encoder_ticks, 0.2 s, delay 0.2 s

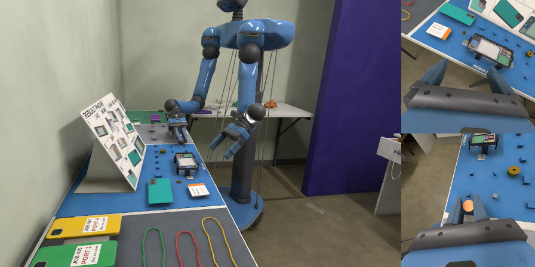R joints -38 22 80 40 -72 125, 468 254 27, 0 77 -64, 100 0 0, 25. L joints 61 10 108 40 -87 132, 441 576 84, 76 5 -64, 7 -100 0, 94. Torso joints 649. Base. Camera 932 1376 438, -43 -85 -29, -90 44 4
1620,2302,2959,2501,1234,3474,25,2746,2164,3276,2507,1062,3547,94,649,0,0,2048

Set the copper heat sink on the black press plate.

1622,2303,2984,2496,1214,3489,17,2747,2163,3277,2507,1062,3547,94,649,0,0,2048
